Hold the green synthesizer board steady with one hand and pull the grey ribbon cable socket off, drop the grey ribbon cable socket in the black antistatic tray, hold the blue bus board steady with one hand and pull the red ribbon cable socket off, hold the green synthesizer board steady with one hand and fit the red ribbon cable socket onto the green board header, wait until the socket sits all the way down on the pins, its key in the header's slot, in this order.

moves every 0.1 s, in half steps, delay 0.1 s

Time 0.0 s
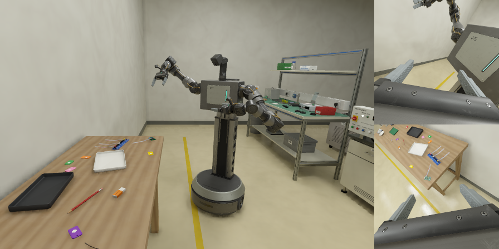C515 R436534694472573438416513553110e454494799 L558570646439507579576479561110e657593608

hold
B503500495
B510500483
B519499467
R495502498 B528499451
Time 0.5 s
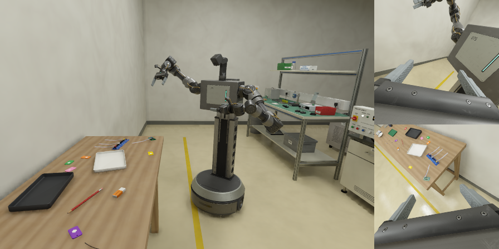C515 R433533698469573439419513557110e455494801 L553570644442507581579479558110e650593602

R493504499 L492502497 B536498439
B541498431
R499500503 B544497425
R499500503 B543497426
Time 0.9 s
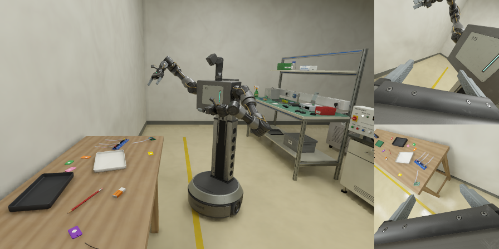C515 R421534712460573445429513569110e459495809 L530570639456507590587479544110e625593585

B539497432
B534498442
R503498501 B526499456
B517499472
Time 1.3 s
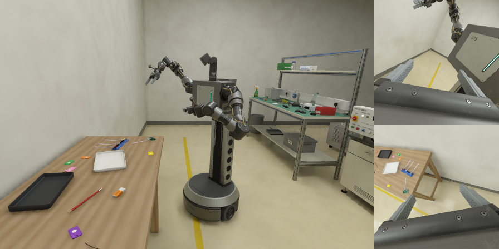C515 R409534732450573453444514581110e467495821 L502570639475507596594479526110e579593565

R505498497 L506498499
R505498497
hold
hold
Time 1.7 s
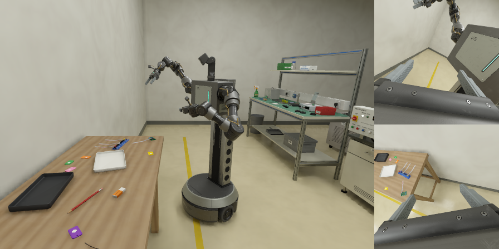C515 R409534733449573454445513583110e468494821 L500570639477507597595479524110e575593563

hold
hold
hold
hold
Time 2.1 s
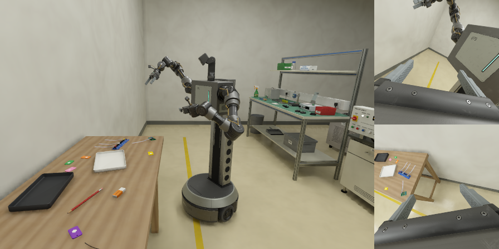C515 R409534733449573455445513583110e468494821 L500570639476507597595479525110e575593564

hold
R498502501
R493506504497498499500
R489510508495498498500e496524514
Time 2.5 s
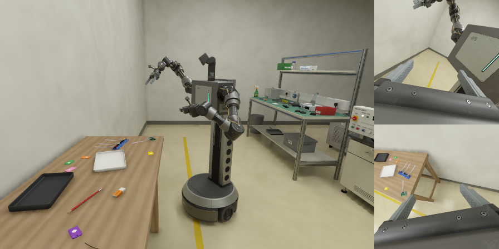C515 R409534733449573454445513583110e468494821 L500570639476507597595479524110e575593564

R484514513492496497500e494534519
R478522514490494498500e492544523
R473528512487492498500e487558527
R467538511486490499500e481574528
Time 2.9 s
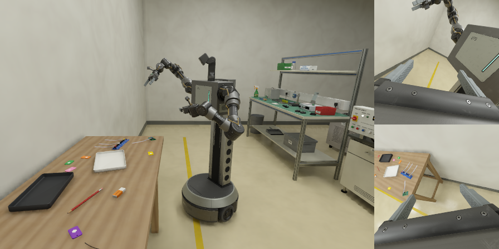C515 R405538736452571448443519580110e467501825 L500570639476507597595479524110e575593564

R464546505483488498500e477582526
R462556497481486499500e469594519
R461566486481482499500e463602511
R461574469482478500500
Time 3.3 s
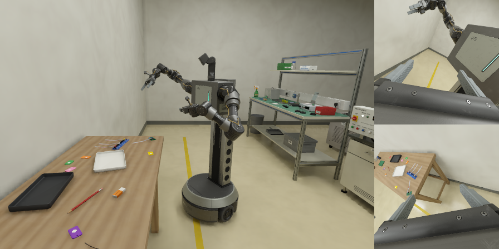C515 R398547736458565436436529571110e462516829 L500570639476507597595479525110e575593564

R465582451481476503500e448612487
R470586430482474505500
R478586406484470508500e435608457
R486590388487466509500e430600440
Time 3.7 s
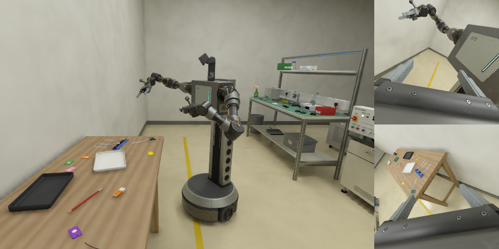C515 R391563725470555422424535555110e452538827 L500570639476507597595479525110e575593563

R496582369489462513500e429588425
R509576353491460518500e425574408
R523572341494458523500e425558397
R535564339496458527500e431544390
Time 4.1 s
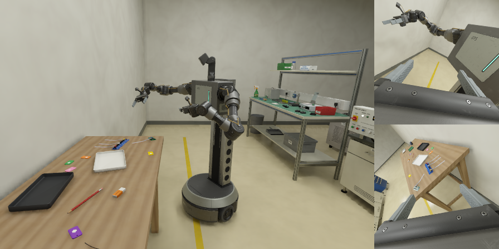C515 R392581695489547412408528527110e434559807 L500570639476507597595479525110e575593564

R547556340499458528500e437530384
R556550344501458531500e440514378
R559544354502458535500e447498379
R559540367504460538500e457486385
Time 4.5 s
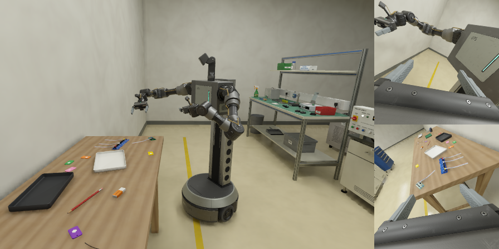C515 R401591667504546411401511501110e424563789 L500570639476507597595479525110e575593564

R558536383506462537500e466478387
R555532399506464537500e474474394
R548528416506468537500e480468406
R541526428507472535500e487464419
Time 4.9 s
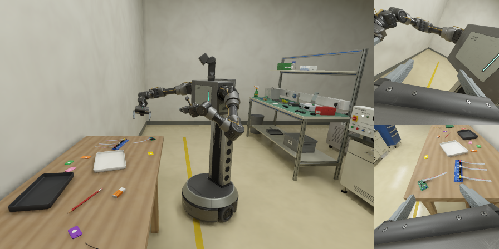C515 R412598644514552416404486475110e417559767 L500570639476507597595479524110e575593564

R534520444507476530500e490466426
R526516455505478527500e496472441
R521512466505482522500e499474455
R513510477504488516500e499482464
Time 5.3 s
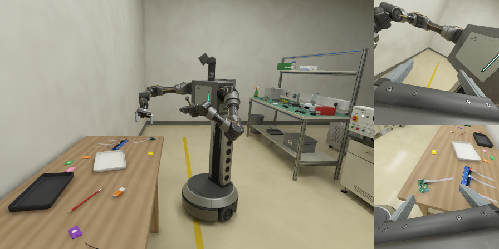C515 R418602633517558420415468459110e415553752 L500570639477507597595479524110e575593564

R507506487503494510500e500490478
R502502495500498504500e500496491
Re500498500
hold
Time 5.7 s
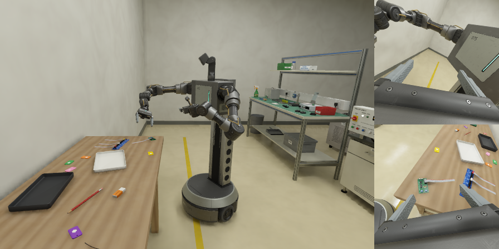C515 R420603631517560422419464455110e415551747 L500570639476507597595479524110e575593564

hold
hold
L495502498499496498500
L487506498497492495500
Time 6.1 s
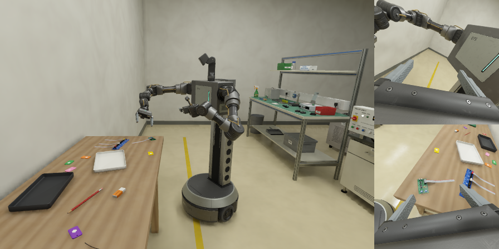C515 R420603631516560422419463455110e415550747 L500570639476507597595479525110e575593563

R500502500 L476512492494484489500
R502502499500500500497 L466518491491478487496
R502502499 L457522487489472483500
R502502499500500500495 L452524487488468481491
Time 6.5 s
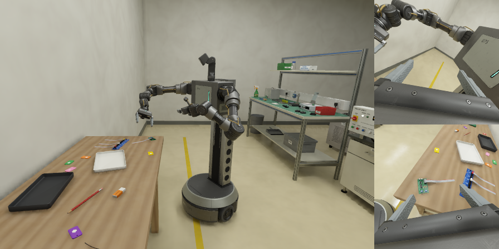C515 R420603631516560422419464455110e415551747 L495573637466513593589474536108e575593563

R501504497 L449524484487466480500
R501504497 L449524484487466480495
R501504497 L450524483487466480500
R501506497500500500495 L453526484487468480495
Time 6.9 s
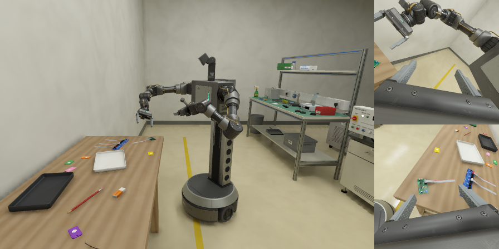C515 R420604630517560422419464455105e415551746 L484578634447528580572466560096e571590562

R500506496 L453526484487468480500
R500506496500500500496 L453526484487468480494
R500506496 L453526484487466480500
R503508496500500500495 L454526481485466481495
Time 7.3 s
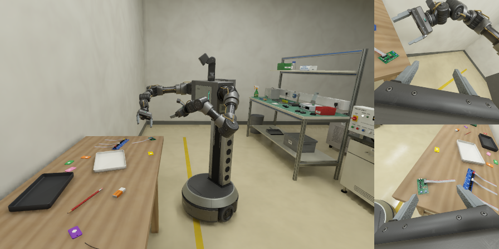C515 R420605629517560422419464455096e415552745 L475583631437541566555463575085e566588562

R502508495 L455524483485466481500
R502508495500498500496 L456524480487466480495e444460500
R502510495 L457524482487468480500e445448495
R503510494500500500495 L456526480487468480495e442436497
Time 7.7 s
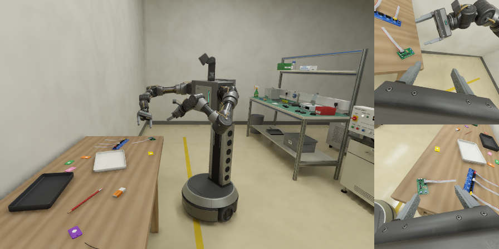C515 R420607628517560422419464454087e415553744 L465588627431557545528464589075e552580562

R503510494 L457526482487468480500e436432502
R501508493500500500496 L458524481487466480494e433428506
R502508495 L459524483487466480500e430428512
R502508495500500500497 L458524481487466480495e427426520
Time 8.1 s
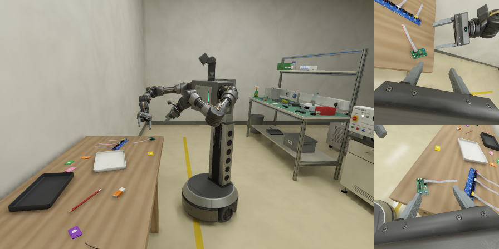C515 R421609627517560422419464454078e416554742 L457594623432569524502470595064e539566563

R500506496 L460522480487468480500e428426527
R500506496 L463522481485468481495e427426534
R502506495 L461522482485468481500e426430544
R503504496500500500496 L461522482487468480496e429428549
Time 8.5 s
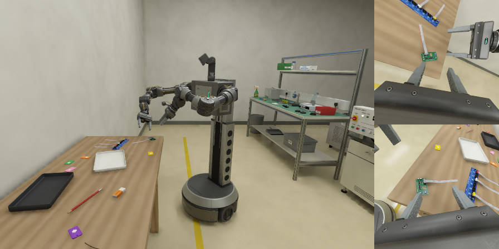C515 R421610626517560422419464454075e416555742 L450598620438578505481478596054e529556567

R501506497 L463524481487468480500e430430555
R501504497 L463522481487466480500e431436566
R501502497 L466524482487466480500e433450571
R502504499500500500497 L468530483487468480500e441460572
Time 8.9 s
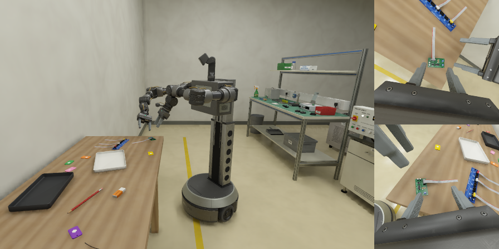C515 R421611625517560422419464454071e416555741 L442602616450586485457491590050e515542578

R502502499 L462540479490478485500e456468559
R502502499 L457546478494488492500e468478546
R502502499 L466544479e483490524
L479532486500498500500e493492513
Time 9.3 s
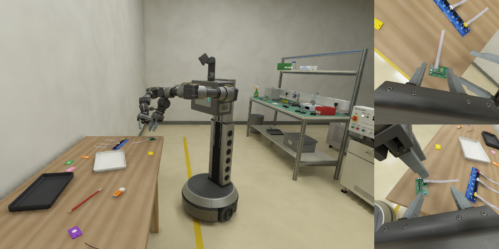C515 R421612625517560422419464454068e416556740 L434610612461588474445500584050e506536590

L491518491e497494506
hold
hold
hold
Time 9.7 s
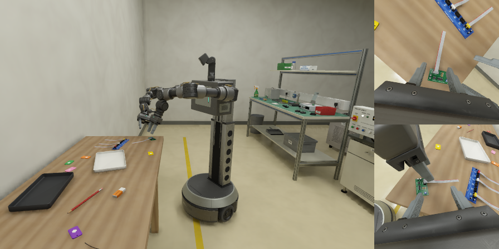C515 R421612625517560422419464454068e416556740 L432614610461588474445500583050e504535592

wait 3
R500500500
hold
hold
R506504490497500499500 L501500502500500500497
R511510478493500499500 L501502502501500497488
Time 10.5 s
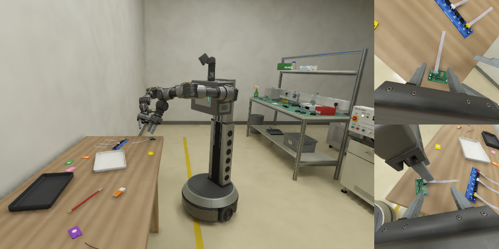C515 R421612625517560422419464454068e416556740 L432614610461588474445500583050e504535592

R522522457485500497500 L501506502503502494500
R528530445480502497500 L501510502507502492486
R526538450482502496500 L501514502508500489500
R517536468 L503516501509500486500
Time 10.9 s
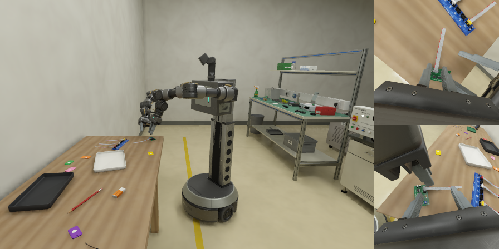C515 R426617616518552416418461458068e418563736 L433615611464591477446500584024e504535593

R509534486495500498500 L505516504509500486500
R503530496 L503516505510502488500
R500528500 L501518506507502492500
R498534501 L499522503502500495500
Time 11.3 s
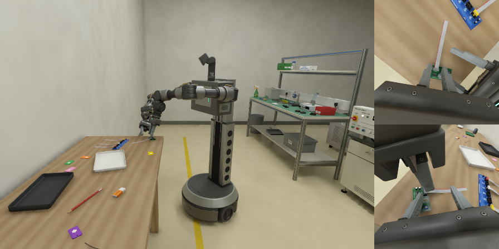C515 R427621613519547414417460460067e420570733 L433618612472595483446500584024e503537594

R498534501 L496522502
L494516501
L495510498
hold
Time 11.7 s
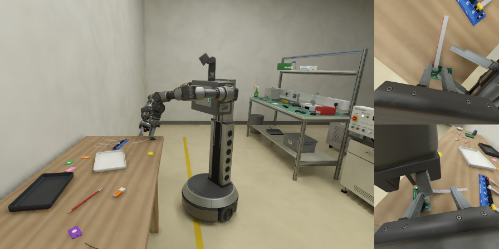C515 R427621613520546413417461461067e420571733 L433621613474595482446501584024e501539596

hold
L497502495502500499500
hold
hold
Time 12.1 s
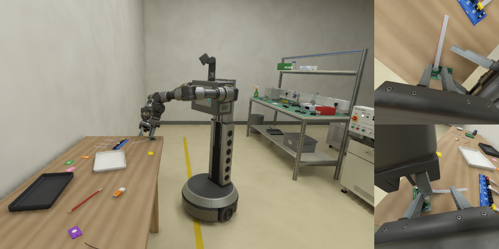C515 R427622613520546413417461461067e420571733 L433621612474595483446500584024e501540596

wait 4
L496504497
L494506497
L493506495
hold
hold
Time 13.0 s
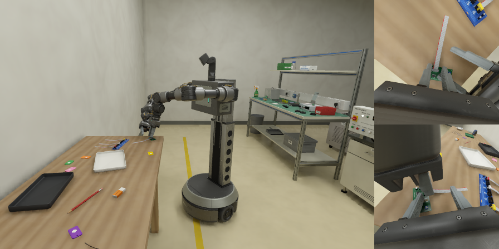C515 R427622613520546413417461461067e420571733 L433622612474595483446500584024e501540596

L498504496
L498508496
L495512496
L495514494
L495514494
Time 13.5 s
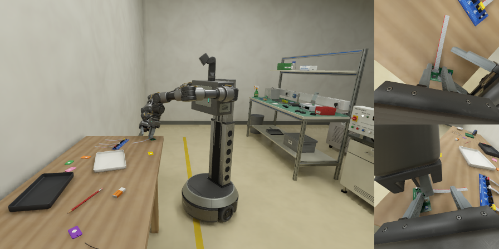C515 R427622613520546413417461461067e420571733 L433623612474595483446500584024e501540596

L495510496
hold
hold
L496502497500500500495
hold
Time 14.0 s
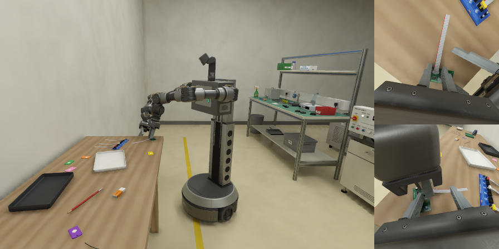C515 R427622613520546413417461461067e420571733 L432624612474595483446500584024e501541596

hold
hold
L496506497
L496512497
L498514496
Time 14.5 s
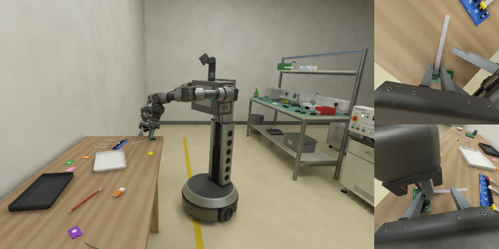C515 R427622613520546413417461461067e420571733 L432624612474595483446500584019e501541596

hold
hold
L498508496502500499481
hold
hold
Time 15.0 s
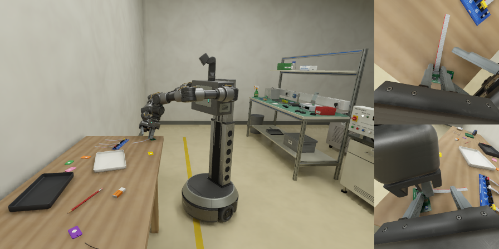C515 R427622613520546413417461461066e420571733 L432625612473595483446500584019e501542596

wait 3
L498506496
L498502496
L498496496
L498490496
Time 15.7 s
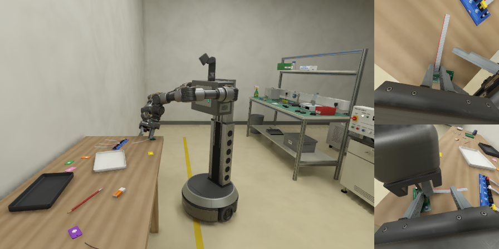C515 R427622613520546413417461461067e420571733 L432625612474595483446500584016e501542596

L498482496
L498474496
R499526503 L498462496
R499518503 L500452496
